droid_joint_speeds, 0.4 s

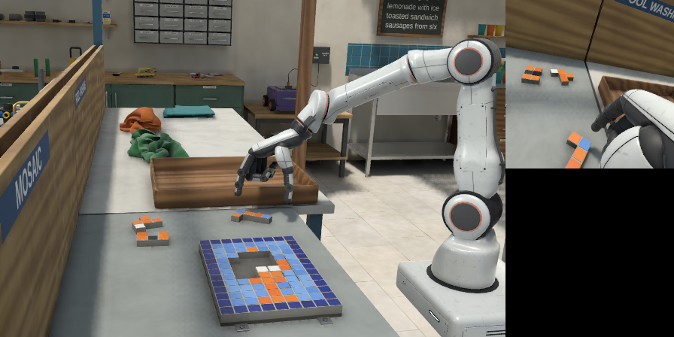R joints 46 1 116 33 45 -57, 521 -282 79, 14 26 -96, 90 -43 1, 83, tips 21 -4 177, 21 137 178, 9 62 105, -14 57 94, -30 55 85. Torso joints 393. Base. Camera 818 1122 549, -18 -95 -27, -98 18 4

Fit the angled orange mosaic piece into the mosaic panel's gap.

[-0.03, 0.01, 0.03, -0.03, -0.21, 0.27, 0.39, 0.000, 0.000, 0.000, 0.000, 0.000, 0.000, 0.000, 0.000, 0.000, 0.000, 0.000, 0.000, 0.000, 0.000, 0.000, 0.000, 0.000, 0.000, 0.000]
